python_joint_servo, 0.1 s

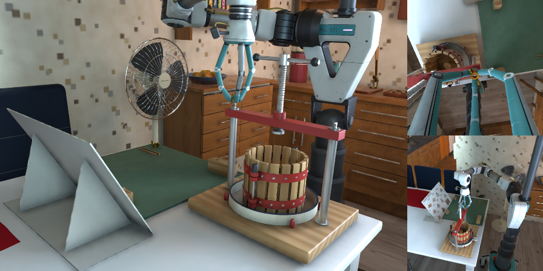R joints 101 44 -86 108 -81 99 19, 445 -125 1062, 0 -2 -100, -70 -71 2, 16, tips 0 -15 199, 12 7 200, -12 6 200. Torso joints 363. Base. Camera 1263 419 1234, -75 -60 -28, -63 78 2
arm.servo_j([1.769, 0.770, -1.506, 1.886, -1.410, 1.728, 0.338])
arm.gripper.move(0.016)
arm.move_thumb(0.000, -0.015, 0.199)
arm.move_index(0.012, 0.007, 0.200)
arm.move_middle(-0.012, 0.006, 0.200)
torso.move(0.363)
base.move(0.000, 0.000, 0.000)

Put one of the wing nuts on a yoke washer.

arm.servo_j([1.760, 0.783, -1.507, 1.907, -1.424, 1.713, 0.344])
arm.gripper.move(0.001)
arm.move_thumb(0.000, -0.007, 0.196)
arm.move_index(0.002, 0.000, 0.196)
arm.move_middle(-0.003, 0.001, 0.196)
